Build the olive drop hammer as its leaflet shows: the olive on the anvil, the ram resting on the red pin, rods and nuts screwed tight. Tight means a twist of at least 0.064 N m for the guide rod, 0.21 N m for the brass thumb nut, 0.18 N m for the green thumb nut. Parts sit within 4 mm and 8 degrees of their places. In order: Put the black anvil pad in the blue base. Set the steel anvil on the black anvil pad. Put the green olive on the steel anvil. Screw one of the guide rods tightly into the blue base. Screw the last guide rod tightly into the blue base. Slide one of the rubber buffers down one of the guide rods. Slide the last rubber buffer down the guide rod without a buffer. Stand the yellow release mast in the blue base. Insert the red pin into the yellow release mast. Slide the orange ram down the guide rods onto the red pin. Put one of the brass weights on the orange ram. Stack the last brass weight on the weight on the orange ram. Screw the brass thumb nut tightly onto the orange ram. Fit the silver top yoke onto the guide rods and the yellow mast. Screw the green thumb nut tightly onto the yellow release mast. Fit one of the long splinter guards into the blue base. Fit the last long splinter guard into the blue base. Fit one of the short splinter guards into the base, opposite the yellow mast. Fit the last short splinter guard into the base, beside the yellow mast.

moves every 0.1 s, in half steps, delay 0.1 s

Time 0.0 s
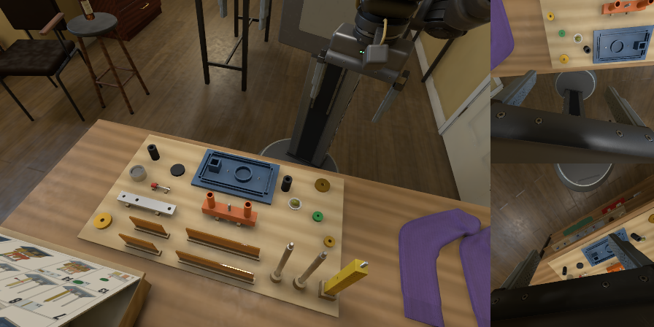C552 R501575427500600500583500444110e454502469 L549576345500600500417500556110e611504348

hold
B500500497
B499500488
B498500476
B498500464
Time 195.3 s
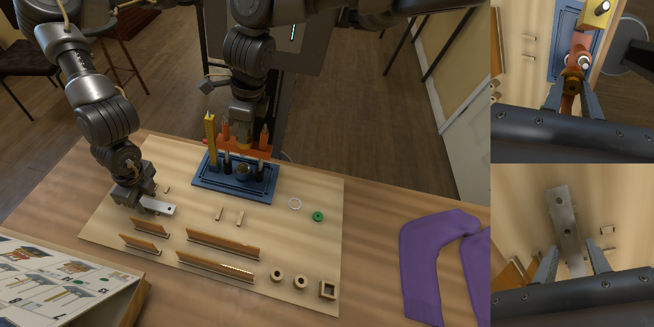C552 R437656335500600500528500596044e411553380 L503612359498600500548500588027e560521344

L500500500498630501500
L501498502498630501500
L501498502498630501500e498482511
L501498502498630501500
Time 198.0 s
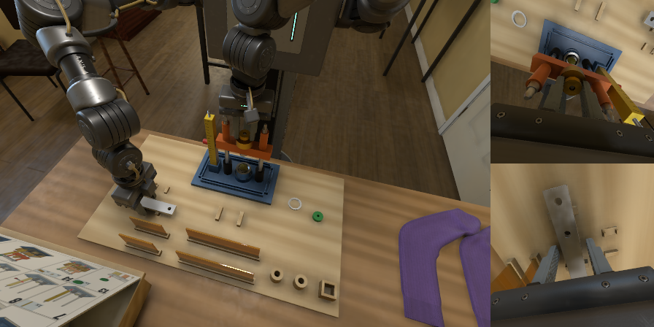C552 R437656335500600500528500596044e411554380 L503612359498600501401498515027e556506355

hold
hold
hold
hold
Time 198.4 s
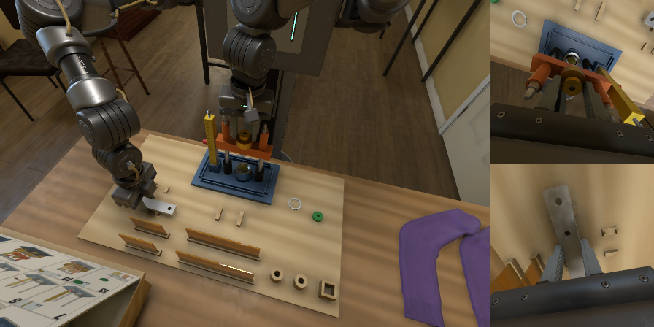C552 R437656335500600500528500596027e411554380 L503613359498600501401498515037e556506355

R500500500500500500492
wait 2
R501476502
R501454502
R500440500
R500446500
R500466500
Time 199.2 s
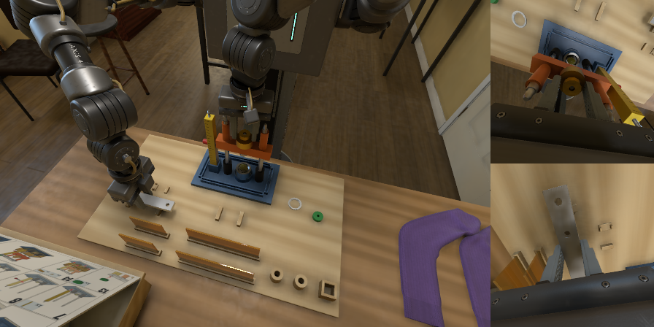C552 R437649335500600500528500596027e410549381 L503613359498600501401498515037e556506355

R500486500
hold
hold
hold
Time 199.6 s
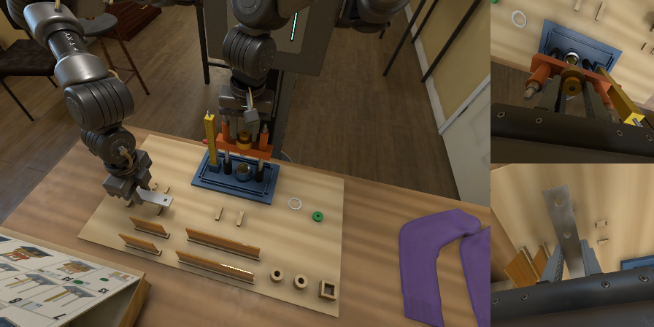C552 R437645335500600500528500596027e410546382 L503613359498600501401498515037e556506355

L503472500
L503444500
L502418496500498500500
R504494502 L501414492500490500500
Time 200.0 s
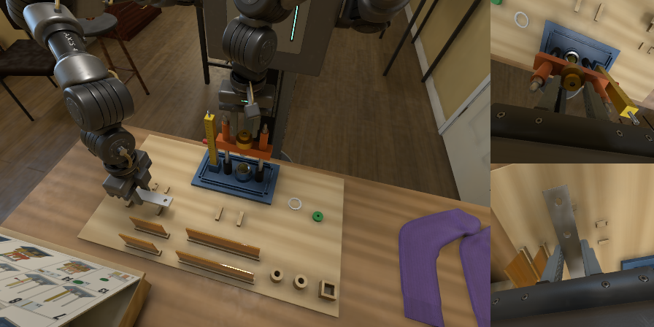C552 R437645335500600500528500596027e410546382 L503607359498600501401498515037e558503357

R519476509 L503436469497464500500e520468522
R538454515 L507470447497434500500e511494502
R562424525 L518506429496410498500e509518479
R579404533 L534530423498398497500e516534464
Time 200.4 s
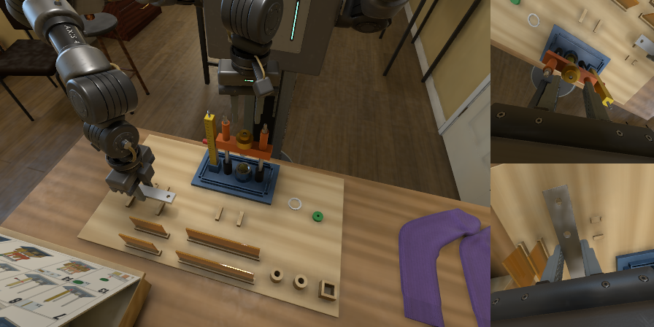C552 R442639337500600500528500596027e411541382 L504595351499600499401499485037e563498359

R592388538500498500500 L556554429498396497500
R595386541 L572570440499402498500
R597388544e549420510 L580580447497406500500
R601390546e561410514 L583584447498408497500
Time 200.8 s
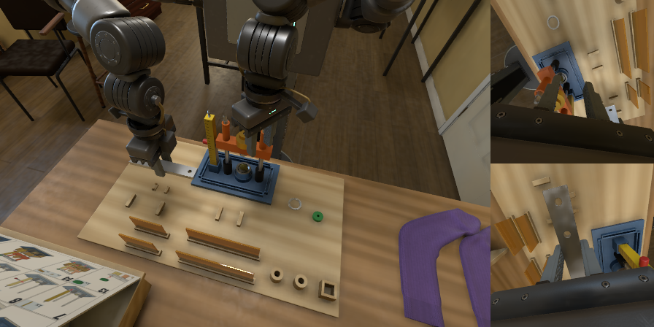C552 R459618344500600499527501596027e418526384 L515606338502600498434500425037e570508349

R605396549e570406519 L583586451498410497500
R607404552e573418520 L584588456499412498500e562582449
R611424554 L587592468499416498500e570590453
R616446551 L590596479500420497500e573592461
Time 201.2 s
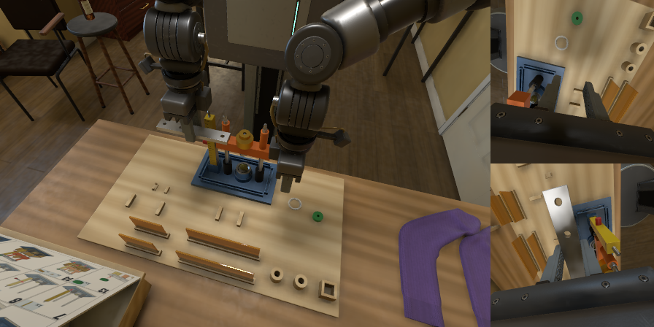C552 R480598353500600499527501596027e432510387 L531623328504600500490500401037e582524339

R600480538 L590598489500426497500e576596469
R572506526 L585594496500434497500e574592477
R537514511502502499500 L568574499500450497500
L546552499500466497500
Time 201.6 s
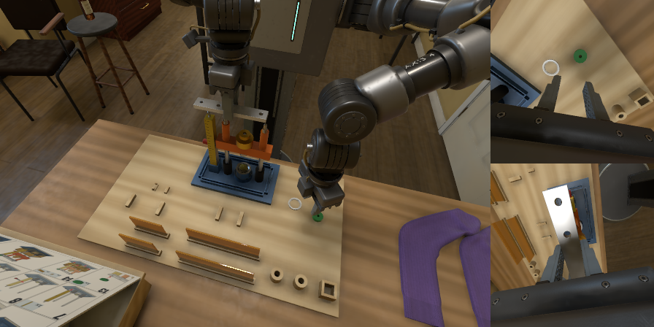C552 R498595360499600500527500596027e443509385 L549642326506600503538501407037e596541334

L523526501499482498500
R497498502 L507510503
hold
L500500500500500500500
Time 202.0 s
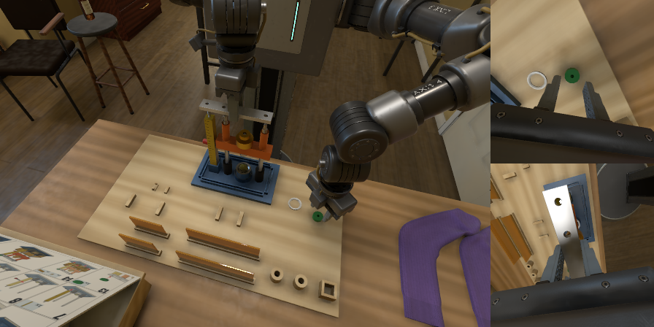C552 R498595360500600500528500596027e443509385 L553648326506600503548500412037e598544334

hold
hold
hold
L498498501
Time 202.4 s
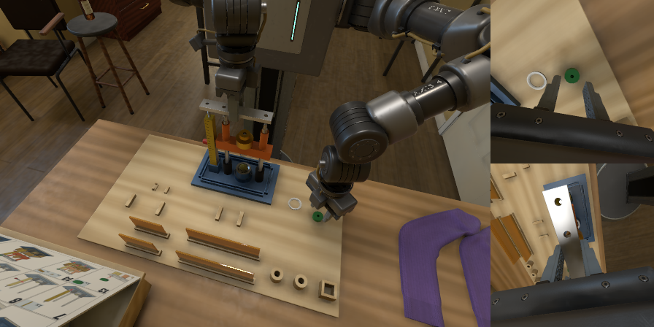C552 R498595360500600500528500596027e443509385 L553648326506600503548500412037e598544334

hold
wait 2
R500506500 L500518500500500500507
R500514500 L501538502
R500518500 L502550503
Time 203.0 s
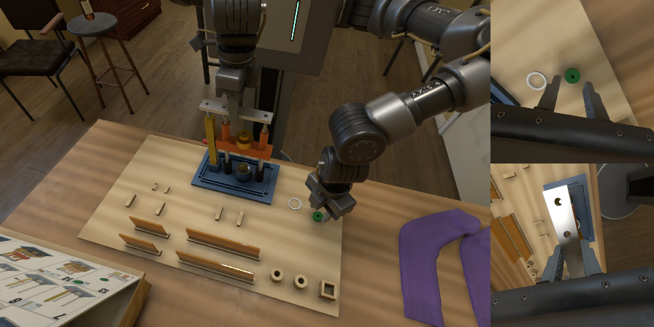C552 R498597360500600500528500596027e443510384 L553651326506600504548500412043e598546333

R502514499 L502548503
R501510502 L501530502e502530496
R501506502
R500508503
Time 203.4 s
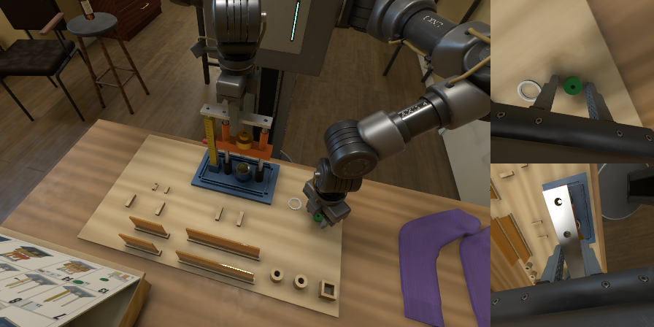C552 R498599360500600500528500596027e443511383 L553657326506600504548500412044e597552332

R500512500
R500518500 L500500500
R500520500
hold
